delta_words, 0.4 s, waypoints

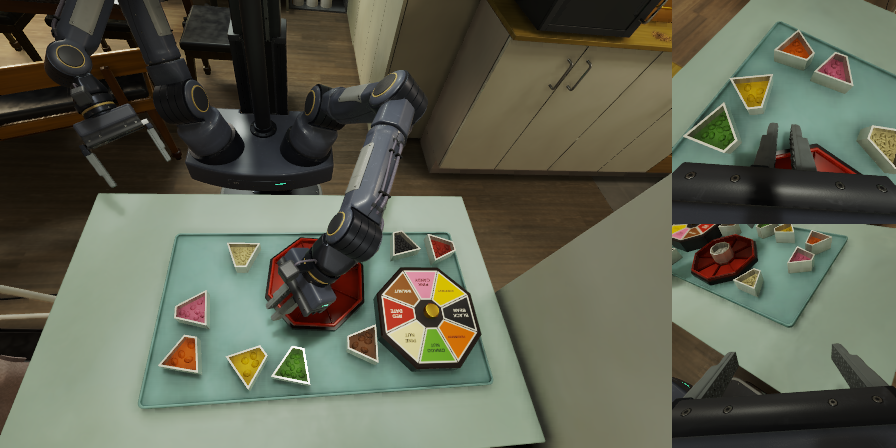R -370 567 475, 49 68 -54, -78 7 -62, 110. L -50 605 188, -56 77 -31, -49 -1 87, 14. Base. Camera 1479, 9 84 53, 99 -10 0

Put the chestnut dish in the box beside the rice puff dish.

R right 0 tipaway 0 L left 55 down 15 near 64 tipnear 2 cw 10 tipleft 2 B500500500
